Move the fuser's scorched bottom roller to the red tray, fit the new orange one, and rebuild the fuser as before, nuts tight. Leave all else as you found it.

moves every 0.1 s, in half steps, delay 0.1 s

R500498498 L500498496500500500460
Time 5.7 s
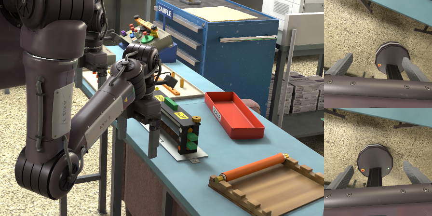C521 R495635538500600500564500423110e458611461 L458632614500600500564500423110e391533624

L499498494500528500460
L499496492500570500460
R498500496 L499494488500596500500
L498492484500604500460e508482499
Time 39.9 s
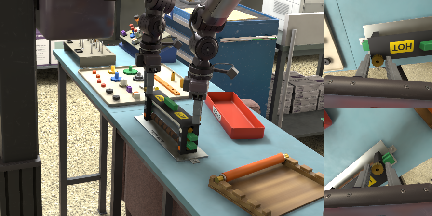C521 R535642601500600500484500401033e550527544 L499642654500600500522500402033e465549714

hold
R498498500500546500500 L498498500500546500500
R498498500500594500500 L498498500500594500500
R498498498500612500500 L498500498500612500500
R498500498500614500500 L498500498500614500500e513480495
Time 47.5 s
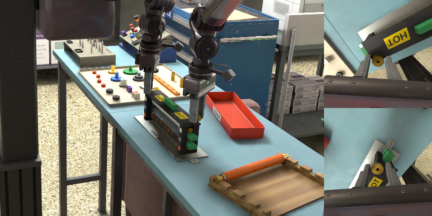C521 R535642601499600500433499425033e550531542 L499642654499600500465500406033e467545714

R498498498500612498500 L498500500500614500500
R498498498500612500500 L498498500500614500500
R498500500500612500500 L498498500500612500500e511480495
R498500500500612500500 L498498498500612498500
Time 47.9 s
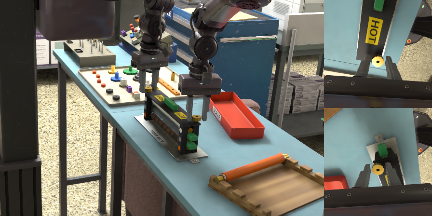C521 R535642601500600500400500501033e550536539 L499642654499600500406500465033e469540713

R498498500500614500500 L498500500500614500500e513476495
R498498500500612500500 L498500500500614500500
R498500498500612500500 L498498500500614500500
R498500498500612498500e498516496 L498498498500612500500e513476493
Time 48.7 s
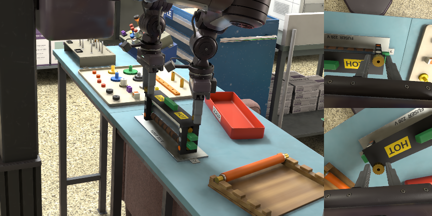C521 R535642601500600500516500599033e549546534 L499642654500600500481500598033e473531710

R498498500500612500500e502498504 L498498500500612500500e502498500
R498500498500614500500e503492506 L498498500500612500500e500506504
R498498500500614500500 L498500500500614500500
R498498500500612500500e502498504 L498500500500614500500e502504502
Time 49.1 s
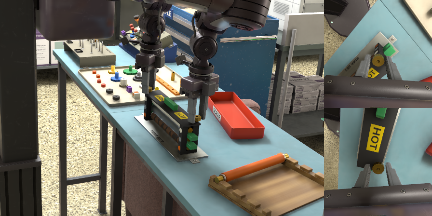C521 R535642601500600500585500552033e549547534 L499642654500600500562500579033e474531710

R498500500500612500500 L498498500500612500500
R498498500500612500500e500506502 L498500500500612500500e502500500
R496500498500612500500e502498504 L498500500500614500500e502502500
R498498500500614500500e502496504 L498498500500614500500
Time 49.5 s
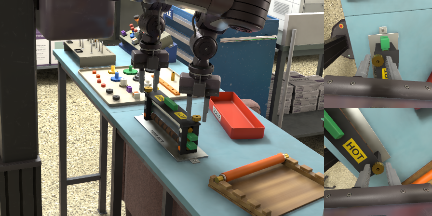C521 R535642601500600500598500480033e549547534 L499642654500600500599500515033e474531710

R498498500500612500500 L498498500500612500500
R498500500500604500467e498512498 L498498498500604500467
R498500498500566500500 L496498498500566502500
L498498498500524500500
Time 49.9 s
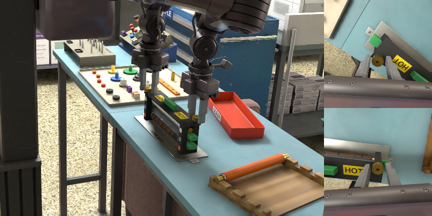C521 R535642601500600500553500415032e548548534 L499642654500600500579500438033e475527708

R498498500500504500500
L500500500
hold
hold
hold
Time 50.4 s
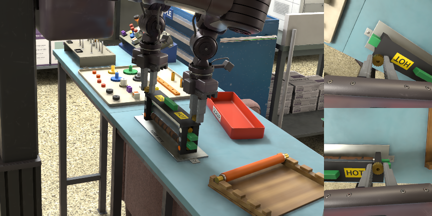C521 R535642601500600500551500414023e548548534 L499642654500600500578500437023e475527708

R498498498500454500500 L500500500500458500500
R498498498500408500500 L500498500500418500500
R498498498500392500500e505478509 L500498500500404500500
R498498498500392500500 L498498500500402500500
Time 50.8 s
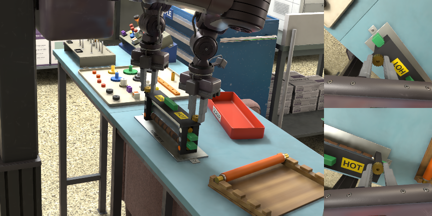C521 R535642601500600500589500454023e549545534 L499642654500600500598500481023e474530709

R498496498500394500500 L498498500500402500500
R498496498500392500500 L498498500500402500500
R498496498500392500500e503478510 L498498500500404500500e494518503
R498496498500392500500 L498498500502404500500
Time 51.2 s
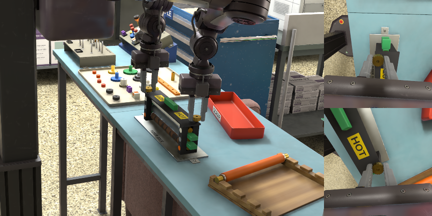C521 R535642601500600500597500523023e549543535 L499642654500600500590500544023e472534711

R498496498500392500500 L498496500502402500500
R498496498500392500500e503480510 L498496500500402500500
R498496498500392500500 L498496500500404500500
R498494498500392500500e503474514 L498496500502404500500e498510502
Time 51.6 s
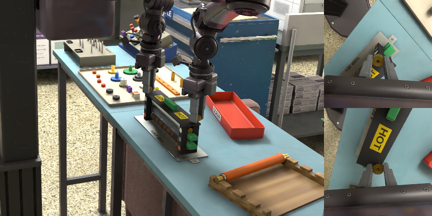C521 R535642601500600500540500592023e550537538 L499642654500600500528500596023e469539713

R498494498500392500500 L498496498502404500500
R498494498500392500500 L496496498500404500500
R496494498500392500500e501476514 L496494498500402500500
R496494498500392500500 L496494498502402500500
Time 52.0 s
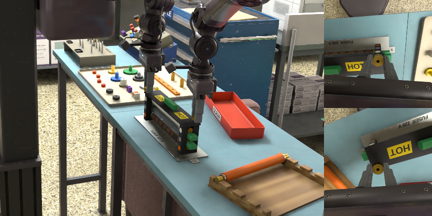C521 R535642601500600500460500592023e550532541 L499642655500600500456500590023e467543714

R496494498500392500500 L496494498502404500500
R498492498500392500500e500492504 L498494498500404500500e498508498
R498492498500392500500e500498502 L498494498500404500500
R496498498500400500500e500506498 L496498498502410500500e502504498
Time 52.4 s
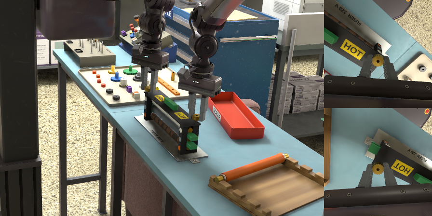C521 R535641601500600500406500533023e550530542 L499641655500600500407500537023e466545714

R498500498500438500500 L498500498502444500500
R498500498500478502500 L498498498500480500500
L498498498
hold
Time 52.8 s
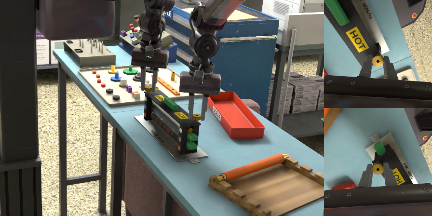C521 R535641601499600500400499506023e550530541 L499641655500600500401500512023e466546714

R498494498
R500478498 L498488498e504486500
R504464500500506498500 L500476500e506470501
R514464505500530498500 L509464507500496500500e504460502
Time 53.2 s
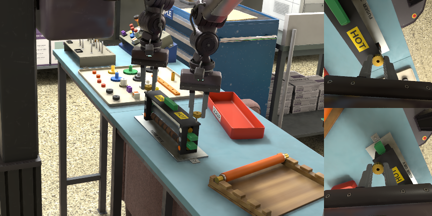C521 R536637601500600500400500508023e550528540 L500639655500600500401500512023e467542714

R525472511500560500500 L522462516500490500500e500464504
R533486513500582500500 L543474531500482500500
R537494516500594500500 L558490540500476500500
R541498516500600500500 L562498545500474500500
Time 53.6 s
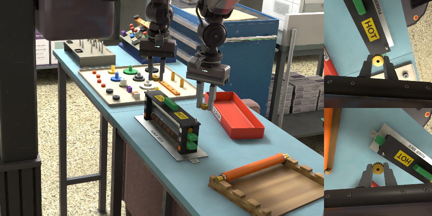C521 R542634604500600500421500561023e550529539 L508633661500600500400500500023e466538715

R543498516500602500500 L562500545500474500500
R541500516500602500500 L562498545500474498500
R539500514500600498500e503514514 L560498542500474498500
R537500514500600498500 L558504542502470500500
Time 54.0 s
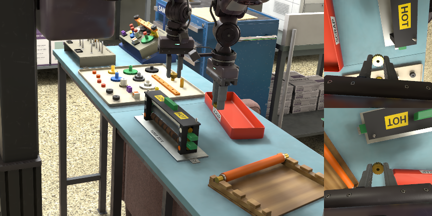C521 R552634608500600500486500599023e550534541 L522634671500600500402500480023e468538713

R537502516500600498500 L558514542502468500500
R533508511500600500500 L554530538500472498500
R529510511500602500500 L549542533500478498500
R525512511500602500500 L534556526
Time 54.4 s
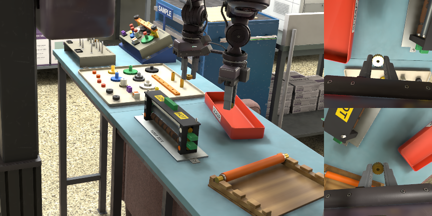C521 R560636611500600500559501581023e550539543 L535640680500600500409500459023e474542709

R523520510500594498500e500526522 L520566516
R527544511500564498500e499530532 L509572509500500498500
R533572511500532500500e496540542 L502572502
R523592508e492548541 L500564500
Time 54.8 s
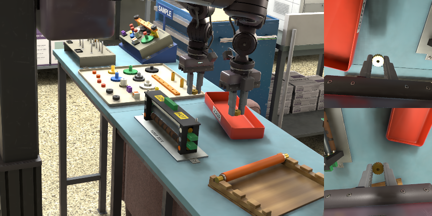C521 R567646614499600499591501542023e550546549 L538656683500600500409500458023e477550705

R510596503502502498500e490550535 L498552500
R500580500 L496536500
R496560498 L496524498
R496540498 L496518498
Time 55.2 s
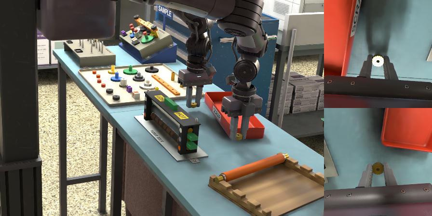C521 R568664615500600500591500541023e548555554 L538665683500600500409500458023e478555702

R498526498500500500519 L496514498500500500519
R498512500 L498508500
hold
R498498500
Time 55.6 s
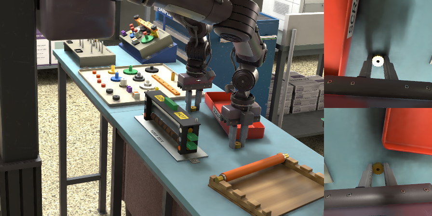C521 R568668615500600500591500541037e547558556 L538668683500600500409500458031e479556701

R498498498
hold
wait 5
L496496500
hold
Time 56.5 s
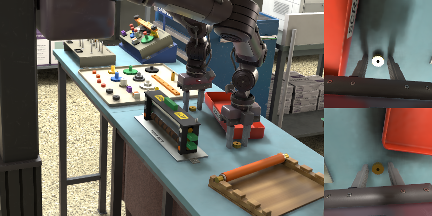C521 R568668614500600500591500541042e547558555 L538668683500600500409500458042e479556702

hold
hold
R498488498 L498482500
R498474500 L498462498
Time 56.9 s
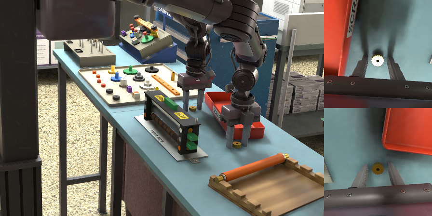C521 R568667614500600500591500541042e547557555 L538666683500600500409500458042e478556702

R498458500 L498436498
R496446498 L496418498
R498432498 L493408489
R496426498 L487408472e501456510
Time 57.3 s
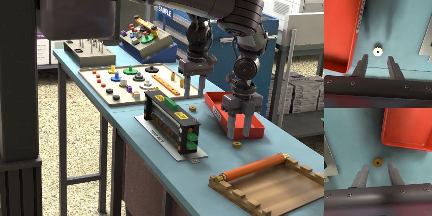C521 R568656615500600500591500541042e549552551 L538650682500600500409500458042e476548707

R491424493 L479420452
R483428486e506462481 L473438433500500502492
R470438477 L466464418
R457450467500500500496 L465482408500500500500e526486479
